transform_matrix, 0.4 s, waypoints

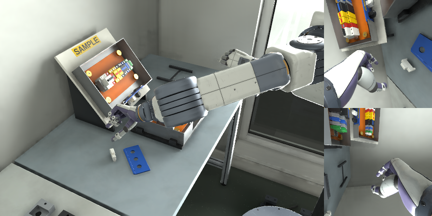R 498 -119 191, 83 -41 -37, 55 72 43, 17, tips 15 24 124, 15 69 126, 7 43 74, -10 41 66, -22 39 59. L 565 467 122, 34 73 -60, -90 44 1, 42, tips 15 -8 124, 14 -86 126, 6 -44 74, -10 -40 66, -21 -39 60. Base. Camera -140 972 837, 55 -60 -59, -73 -68 0
right matrix: -0.090 0.546 0.833 0.498 0.558 0.720 -0.412 -0.119 -0.825 0.428 -0.370 0.191; gripper: 0.017; thumb: 0.015 0.024 0.124; index: 0.015 0.069 0.126; middle: 0.007 0.043 0.074; ring: -0.010 0.041 0.066; little: -0.022 0.039 0.059
left matrix: -0.270 -0.900 0.342 0.565 -0.531 0.436 0.727 0.467 -0.804 0.015 -0.595 0.122; gripper: 0.042; thumb: 0.015 -0.008 0.124; index: 0.014 -0.086 0.126; middle: 0.006 -0.044 0.074; ring: -0.010 -0.040 0.066; little: -0.021 -0.039 0.060
base: 0.000 0.000 0.000

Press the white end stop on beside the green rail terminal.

right matrix: -0.090 0.546 0.833 0.497 0.559 0.720 -0.411 -0.119 -0.825 0.428 -0.370 0.142; middle: 0.007 0.043 0.073; little: -0.021 0.039 0.059
left matrix: -0.269 -0.900 0.342 0.565 -0.530 0.435 0.727 0.467 -0.804 0.014 -0.595 0.073; thumb: 0.014 -0.008 0.124; index: 0.014 -0.086 0.125; middle: 0.006 -0.043 0.073; ring: -0.010 -0.040 0.065
